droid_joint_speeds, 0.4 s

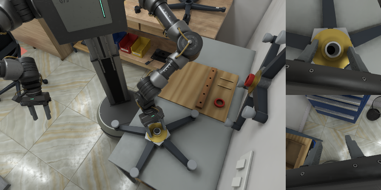R joints 101 29 -147 144 -70 -63 38, 412 -333 173, 55 -13 -82, -23 -97 0, 56. L joints 71 23 -106 92 -58 -52 -16, 592 188 58, 56 12 -82, 21 -98 0, 70. Torso joints 914. Camera 896 90 884, -54 9 -83, 25 97 -7

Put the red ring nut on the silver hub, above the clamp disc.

[0.00, -0.01, -0.01, 0.00, 0.00, -0.01, 0.01, 0.49, 0.06, 0.03, 0.06, 0.10, -0.17, 0.01, 0.12, 0.36, 0.000]
